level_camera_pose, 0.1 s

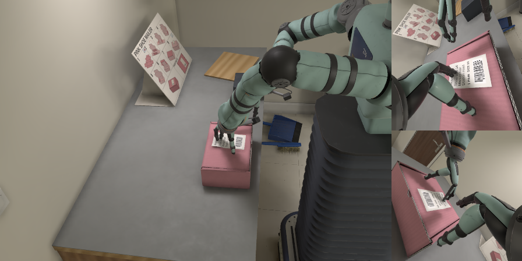R 106 801 1016, -34 93 -11, -87 -36 -33, 81, tips 13 -10 103, 17 86 105, 4 90 106. L 35 834 905, 4 99 -12, 42 -12 -90, 81, tips 13 10 103, 18 -89 104, 4 -89 105. Base. Camera 937, -5 64 76, 100 8 0
R526700504466593489413464467081t500500500i500500500m500500500 L509709476504599488542488410081t500500500i500500500m500500500 B500500500

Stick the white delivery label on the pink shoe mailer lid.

R525701507478597491413476456081t500500501i500503499 L509712476507599484541483410081m501496501
